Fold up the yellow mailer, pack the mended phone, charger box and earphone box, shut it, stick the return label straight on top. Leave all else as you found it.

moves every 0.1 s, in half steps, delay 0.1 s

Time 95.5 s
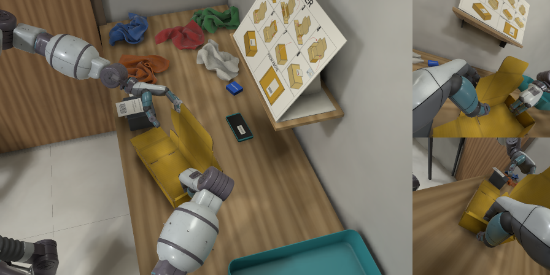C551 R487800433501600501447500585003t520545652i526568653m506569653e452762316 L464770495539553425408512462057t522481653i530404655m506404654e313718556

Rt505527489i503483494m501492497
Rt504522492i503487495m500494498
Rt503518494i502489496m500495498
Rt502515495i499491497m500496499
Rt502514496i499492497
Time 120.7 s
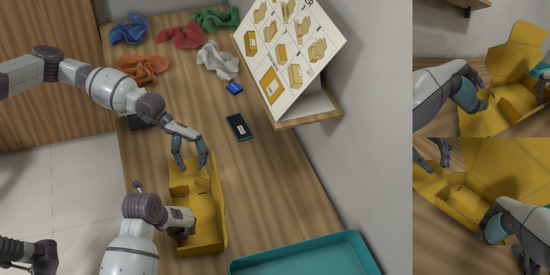C551 R476794397484599496595517526000t523548653i528566653m506564653e436762280 L486789457513571431401513494034t521469653i530415655m506415654e351748544

R502524499497500510500e505498505
hold
R499522498
hold
Lt500499500i500502500m500501500
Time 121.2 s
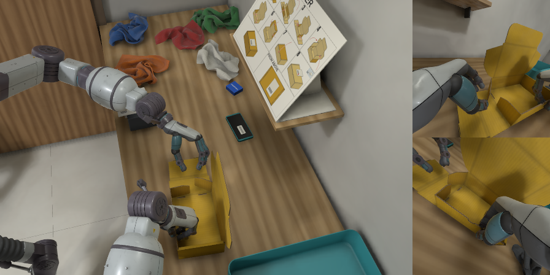C551 R477794397480598495594521527000t523548653i528566653m506564652e438760281 L486789457513571431401513494034t521469653i530415655m506415654e351748544

L507506496t500495500i500506500m500505500
L512510493t500492500i500509500m500508500
L515514492t500490500i500510500m500510500
L517514492501500502500t500490500i500506500m500505500
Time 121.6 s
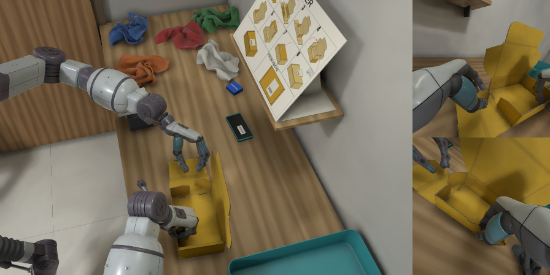C551 R477794397480598495594521527000t523548653i528566653m506564652e438760281 L488790456513571431401513494021t522463653i530422655m506421654e352749543

L515514490t500497500i500505500m500505500
L515512492t500497500m500504500
L515514492t500496499i499505499m500502500
L515512490t499500500i500501500m500501500
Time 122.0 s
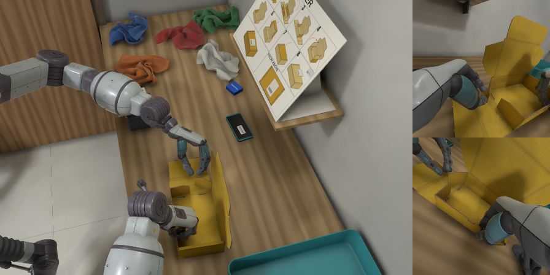C551 R477794397480598495594521527000t523548653i528566653m506564652e438760281 L490792454512571431401512494008t522457653i530428655m506428654e355751541

L510514474504500501500t500499500i500501500m500501500
L502512457506500500500t500494499i500504499m500503499
L495508445508500500500t500499500i500499500m500501500e513518485
L493504444509498498500e511522482
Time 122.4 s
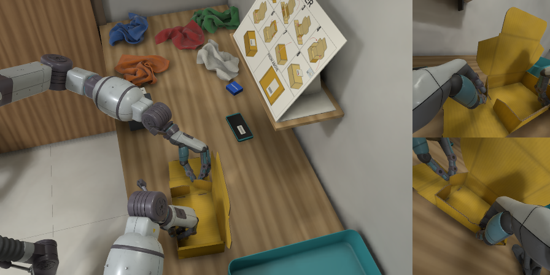C551 R477794397480598495594521527000t523548653i528566653m506564652e438760281 L491795447512573433401512495002t522453653i530432654m506430654e358754539

L501500446511496497500t500503501
L511502445511494497500i500498500
L526500453509494496500
L528502460507496498500
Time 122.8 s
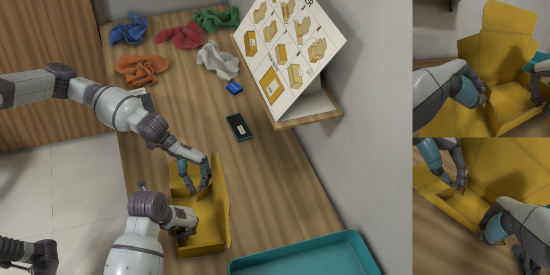C551 R477794397480598495594521527000t523548653i528566653m506564652e438760281 L492795436516578439401514493006t521455653i530429654m506429654e362760534

L521502477
R496522499 L511500491502500499500m500499500
hold
hold
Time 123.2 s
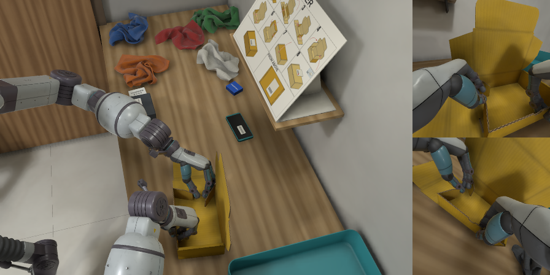C551 R477794397480598495594521526000t523548653i528566653m506564653e438760281 L495795433518579441402516492006t521455653i530429654m506430654e366764529

L487498515498502501500t500502500i500497501m500497501
L473490530495504503500t500505500i500493501m500492501
L472470532493504502500t500509500i500489500m500491500
R496522499497500503500 L477448523495504503500t500515500i500486499m500490499e484458535
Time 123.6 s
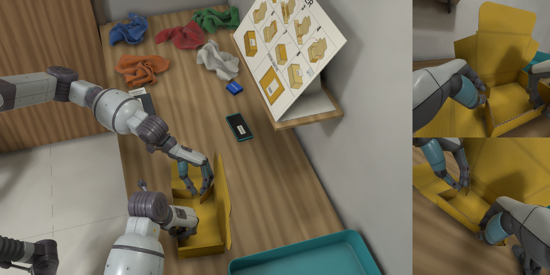C551 R477795397480598495594521526000t523548653i528565653m506564652e438760281 L491793436516578439401515492010t521455652i530425655m506424655e363762532

L475442524493502502500t500520501i500486499m500490500e481452538
L466448538491502504500t500519501i500489500m501491500e463450542
L451476563488500507500t500505500i500498500e435450548
L437494584486498506500t500498500i500504500m500500501e413444550
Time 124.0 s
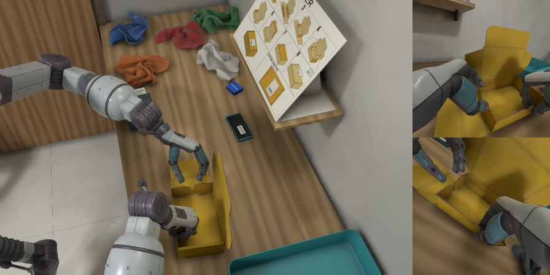C551 R477795397480598495594521526000t523547653i528565653m506563652e438760282 L485782443515575435401513492042t521474653i530409654m506413654e357753539

L430510593483496508500t500495500i500505500m500502500e402440551
L436510586483496508500e411438543
L462506554488498505500i500502500
L488502520
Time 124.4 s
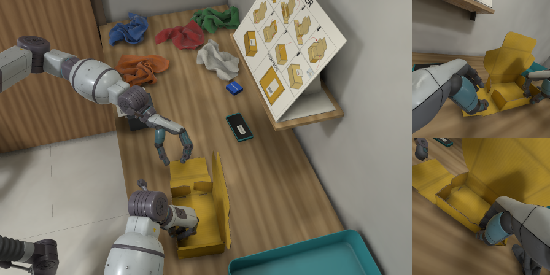C551 R477795397480598495594521526000t523547653i528565653m506563652e438761282 L471783460513568428401507488035t521470653i530414654m506414654e339741549

L502504501
hold
L500506506
L493526533
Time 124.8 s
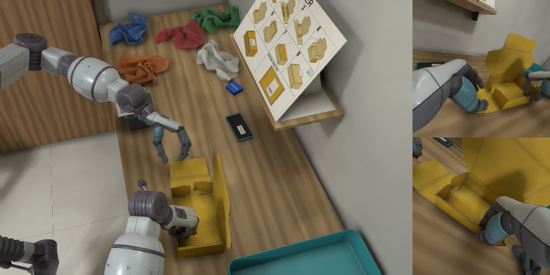C551 R477795397480598495594521526000t523547653i528565653m506563652e438760282 L470783461513567427401507488034t521469653i530415654m506414654e336739550

L485548562500502500500
L482560580
R498516499 L483558576500502500500
R510496501497500510500 L488540551
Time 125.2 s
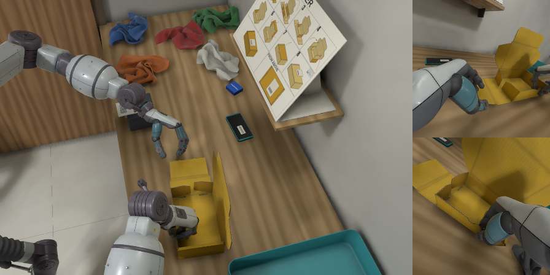C551 R477795397480598495594521526000t523547653i528565653m506563652e438760282 L467792474513567427401507489034t521469653i530415654m506414654e331737551

R524472503495500517500 L496520522
R534450505495500519500 L500508506
R536438506495502517500 L501508502
R534438505495500517500 L499508504
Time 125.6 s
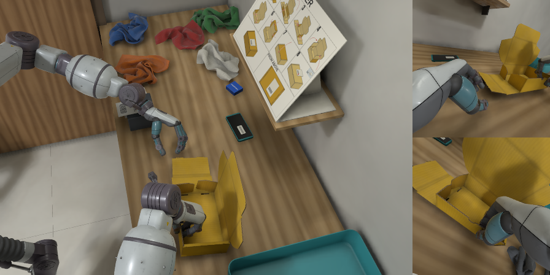C551 R481788397470595492591532526000t523548653i528566653m506564653e443758286 L466796479512567427401507490034t521469653i530415654m506414654e328738551

R532442505495500517500e542456528 L499506504
R520464504e531462515 L499504504
R508486502t502531486i501481491m501490495
hold
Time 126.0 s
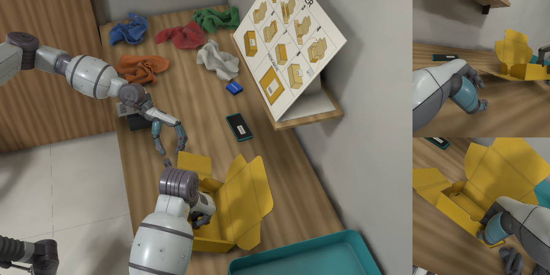C551 R486778398461591489588540524000t523549653i528566653m506565654e450751292 L466797480512567427401507490034t521469653i530415654m506414654e327738551

R501498498500500500500
hold
R500502500 L501502496
L512502479
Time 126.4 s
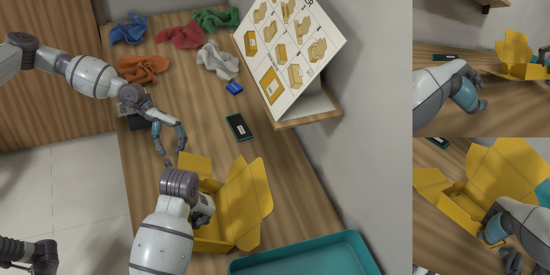C551 R486778398461591490588541525000t523549653i525566653m507565654e451751292 L466797480512567427401507490034t521469653i530415654m506414654e327739551

L522500460500502500500
L527500449e540516491
R498504499 L526500451500504500500e538514492
R484520498500500492500 L519498464501506496500
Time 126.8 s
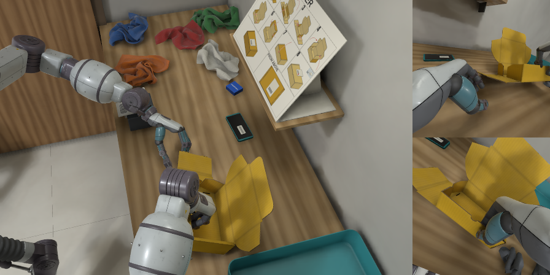C551 R486778398461591489588541524000t523549653i525566653m507565654e450751292 L470797471511567427401507491034t521469653i530415654m506414654e333741550

R468540495502500486500 L510496480502506492500
R460548493504500485500 L506494487501508490500i500500501
R465550492504500485500 L505492489501508490500
R473550494504500485500 L506494487501508490500
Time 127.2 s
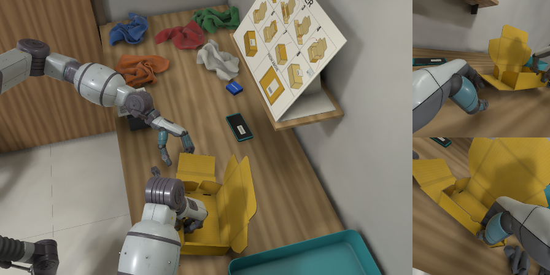C551 R480786397469595492591532525000t523549653i525566653m507564653e446754287 L472796467511567427401512496034t521469653i530415655m506414654e336744548

R476548495504500487500 L506494487501510490500
R484544498503500490500 L506494487501510490500
R492538500 L505494489500508492500
R496524499 L504496493i500499500
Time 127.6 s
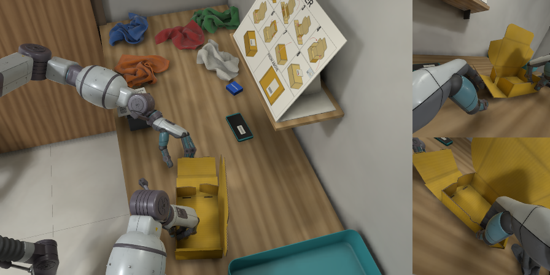C551 R477795397479598494594522526000t523548653i525566653m507563653e440759282 L474795464511567427402519503034t521469653i530415655m506414654e337748546

R496522499i504483492m500493496 L503500497501502498500
R496522499498500501500
Re499500498
hold
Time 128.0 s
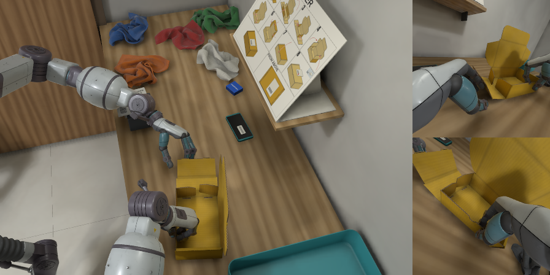C551 R477795396480598494594521525000t525548653i531566653m507562652e439759281 L474794463511567427402521504034t521469653i530415655m506414654e338749546

hold
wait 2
L504502501i501499499
hold
hold
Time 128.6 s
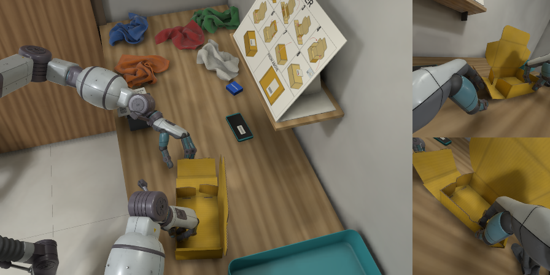C551 R477795396480598494594521525000t525548653i531566653m507562652e439758281 L474794463511567427402521504034t521469653i530415655m506414654e338749545

hold
R505498504499498510500 Li500499501
R516478502498500516500
R526458503495500517500 L505502504499500504500
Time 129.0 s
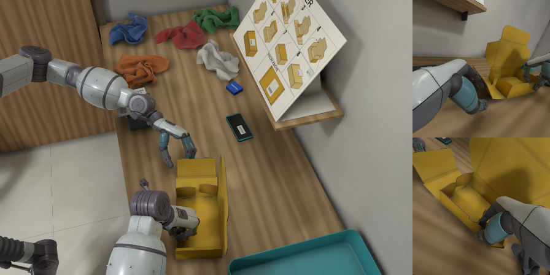C551 R477794396476597494594525525000t526548653i532566653m507563652e440758281 L474794464511567426402521504035t521469653i530414654m506414654e338749545

R527448501495500517500 L507506504499498510500
R527446501496500515500 L511514505499496518500
R523452500496502515500 L512518508500496523500
R515470500 L509512507500496516500i499501500
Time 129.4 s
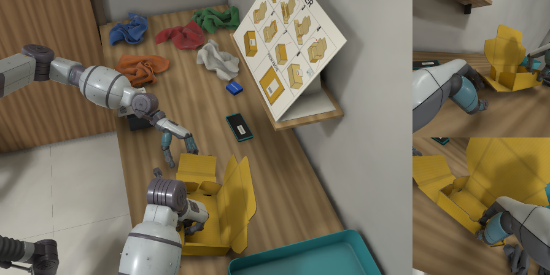C551 R482784396465593491590536523000t526549653i532567653m507564653e446754287 L476796465506567426401511502035t521469653i530414655m506414654e340748546

R506488500499500504500
Rm500491495
hold
hold
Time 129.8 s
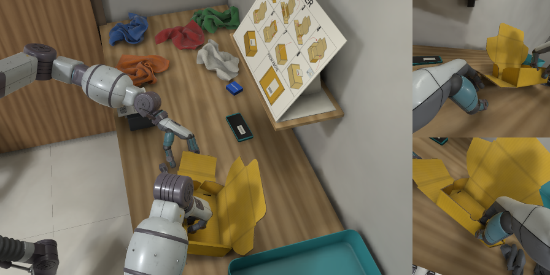C551 R483781396462592490589539523000t526549653i532567653m507564653e448752289 L476797465504567426400506501034t521469653i529415655m506414654e343747546

hold
Li501500500
L499502498
hold
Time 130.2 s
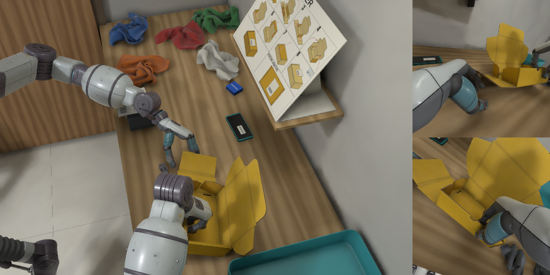C551 R483781396462592490589539523000t526549653i532567653m507564653e448752289 L476797465504567426400506501034t521469653i530415655m506414654e343747546

hold
hold
L496500484
L492502469499500498500e504498501
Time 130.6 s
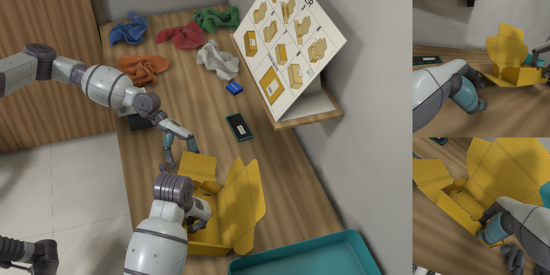C551 R483781396462592490589539523000t526549653i532567653m507564653e448752289 L476798465504567426400506501034t521469653i530415655m506414654e343747546

L491502460499500496500
L491502460501500496500
L491502460501502496500
R498504501 L492502462501502496500
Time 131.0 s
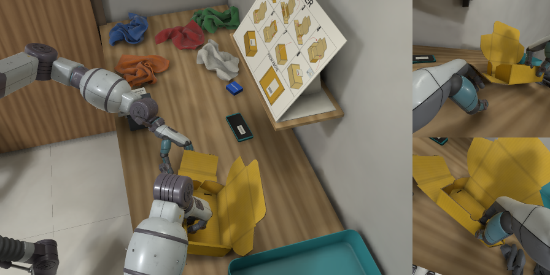C551 R483781396462592490589539523000t526549653i532567653m507564653e448753289 L474798457505567426400509501034t521469653i530415655m506414654e343747546

R485518500502498492500 L494502476
R473534499504496487500e477510473 L497500489501500498500
R468544497504496485500e472514467 L497500495501502498500
R469544500504498485500 Li499499499
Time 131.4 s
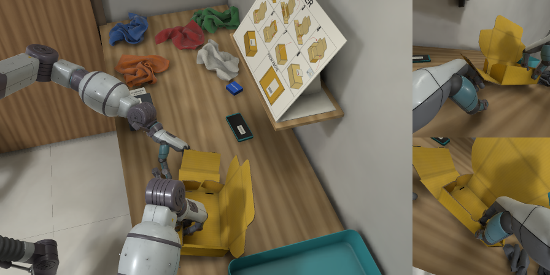C551 R480786396468595491591533524000t526549653i532567653m507563653e446754286 L473798452506567426401511501034t521469653i530415655m506414654e344748545

R473546499504498487500 L501500498501502498500
R480542498503498488500 L501498498
R488540499 L499500498501502498500
R494540498499498498500 L499500496501502498500i501499501
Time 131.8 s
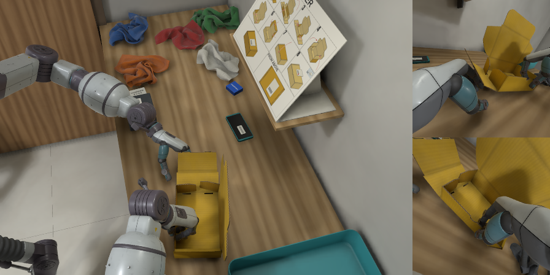C551 R476793396479598495594522526000t527548653i532567653m507562651e440758281 L473798452506567426401512502034t521469653i529415654m506414654e344749545

R499534498
Rt499532485i497483493m500494498 Li501499501
hold
hold
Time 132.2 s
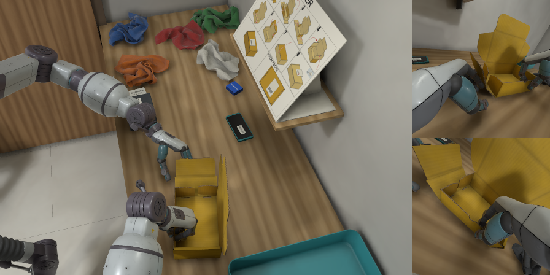C551 R476795397480598495594521527000t526548653i530566653m506561651e439759280 L472798452506567426401513503035t521469653i530414655m506414654e343749545

L511498497503512490500
L521492493507524481500i501500500
L526490491508530477500
L525488493508530477500
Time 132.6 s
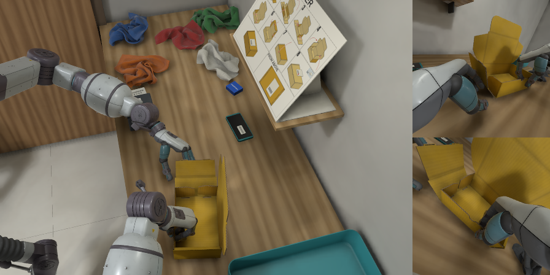C551 R476795397480598495594521527000t526548653i529566653m506561652e439759280 L474797451504569428403521514034t521469653i530415655m506414654e345751543

L521490493508528477500
L519490493509528476500
L519490493509528476500
L519490493509526476500
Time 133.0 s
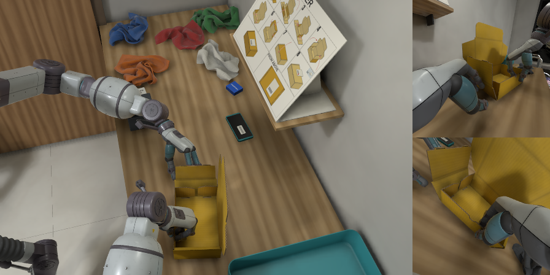C551 R476795397480598495594521527000t526548653i529566653m506561652e439759280 L478795450502573432413535535034t521469653i530416654m506414654e350759538

L519488493508526477500i500498501
L517488490508528477500e538508482
L519484491510528478500e542502485
L520484489512528479500
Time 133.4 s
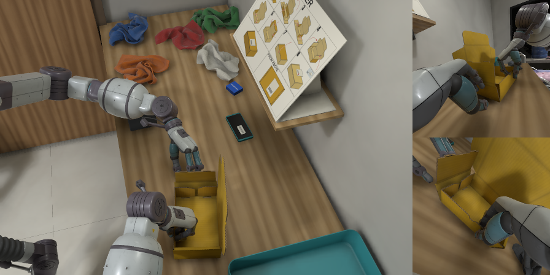C551 R476795397480598495594521527000t526548653i529566653m506561652e439759280 L481792449502577436429546554034t521469653i530415655m506414654e357763533

L520480487514528481500
L521480485514528481500i499498500
L521478485514528481500
L518478486512530480500i500497500
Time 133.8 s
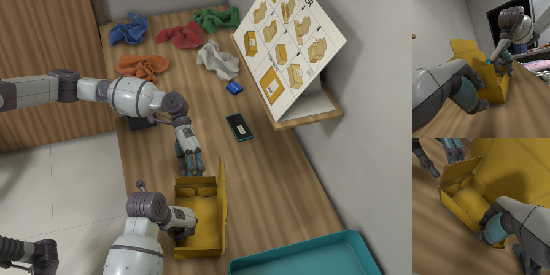C551 R476795397480598495594521527000t526548653i529566653m506561652e439759280 L485788446502582443450550571034t521469653i530416655m506414654e366762530

L520478487511530482500i500497500
L518480486511528484500
L513488491509518490500
hold
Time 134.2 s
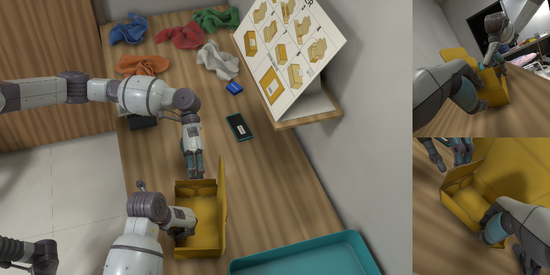C551 R476795397480598495594521527000t526548653i529566653m506561652e439759280 L488783444502586449472549582034t521469653i529414654m506414654e377761526

hold
Li501499500
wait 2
L505502497
hold
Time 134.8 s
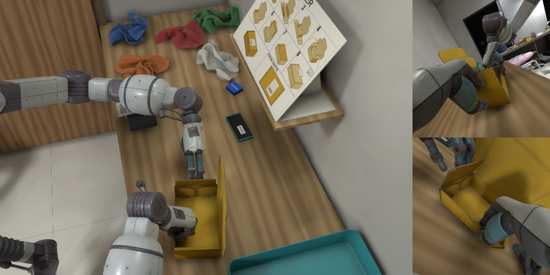C551 R476795397480598495594521527000t526548653i529566653m506561652e439759280 L488783444502587450473548583035t521469653i530414654m506414654e378760525

L505504497i500499501
L504504499
hold
Li499500500
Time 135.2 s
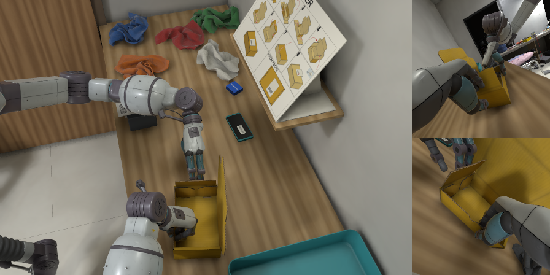C551 R476795397480598495594521527000t526548653i529566653m506561652e439759280 L488783444502587450473548583035t521469653i530414655m506414654e379760525

L505500497503508497500
L507498491507520490500e529486492
L508496486515528485500
L508494479522528488500
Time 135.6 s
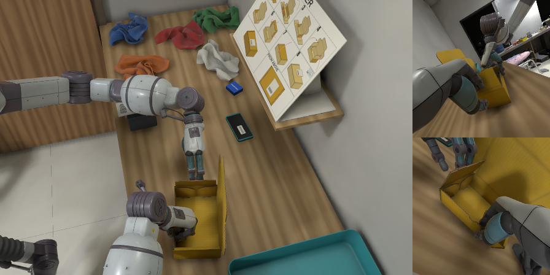C551 R476795397480598495594521527000t526548653i529566653m506561652e439759280 L489783443502588452480547586034t521469653i529415655m506415654e381759524

L508496471529520494500
L506500464536510498500i501499500m499500500
L505510462535502502500
L505518462527500501500
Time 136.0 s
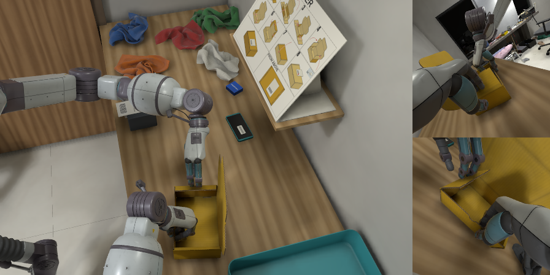C551 R476795397480598495594521527000t526548653i529566653m506561652e439759280 L490782439501595470496530595033t521469653i529418654m506415654e391752522

L504522472516498500500i500494501
L502516486i500494501
L503508497502500501500i500495501
Li500496501
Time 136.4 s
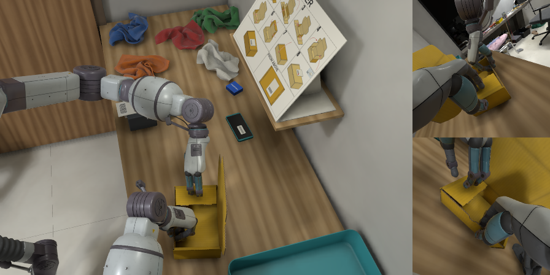C551 R476795397480598495594521527000t526548653i529566653m506561652e439759280 L490785434501598483496517598034t521469653i530415654m505415654e395750520

Lm501500500
L503512497504500501500
L503524490512500501500i500499500
L503528488514500502500
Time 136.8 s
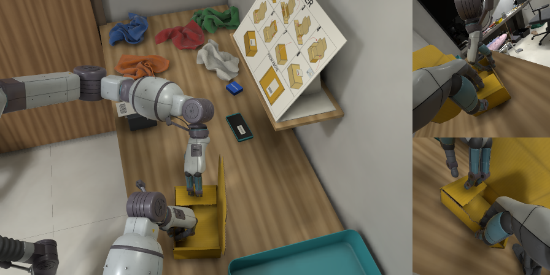C551 R476795397480598495594521527000t526548653i529566653m506561652e439759280 L490785434501599483496517599035t521469653i530412655m506415654e395750520

Li500502500m500499501
Li500503499
Li500502500m499498502
Li500501500
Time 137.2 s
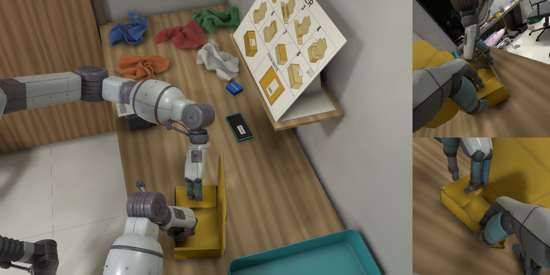C551 R476795397480598495594521527000t526548653i529566653m506561652e439759280 L490788433500599489496511599034t521469653i530414655m506416654e397749519

L502514499504498501500
L503530497508498500500e504496499
L503542497512500501500
L504544501516500502500
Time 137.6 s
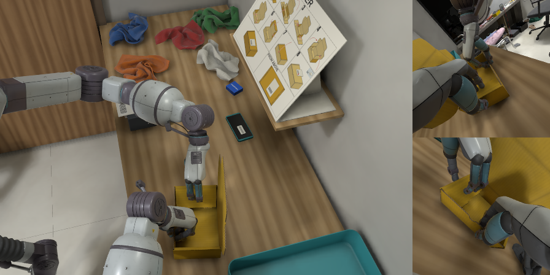C551 R476795397480598495594521527000t526548653i529566653m506561652e439759280 L490790433501600492496508600034t521469653i530415655m505414655e397749519

L504534501514500502500
L504518501
Li500501500m501501499
hold
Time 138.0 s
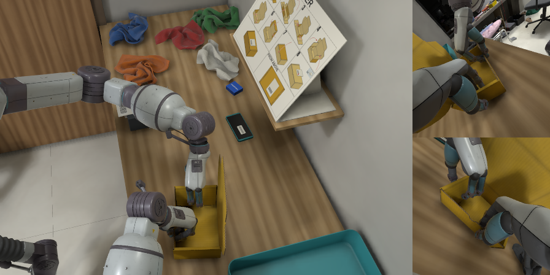C551 R476795397480598495594521527000t526548653i529566653m506561652e439759280 L490797433500600500496500600035t521469653i530414655m505413655e399749517

Lm501502499
L503506503t500497501m500501500
L503514505t500496501
L502520507t500495500
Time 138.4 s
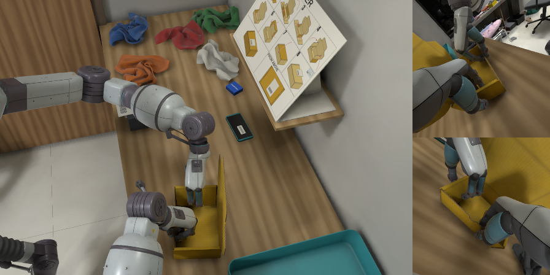C551 R476795397480598495594521527000t526548653i529566653m506561652e439759280 L490797433500600500496500600034t521468654i530414655m506414655e399749517

L502522507t500494500
L504516507t500494500
L502510507t500495500
L502506507t500495500
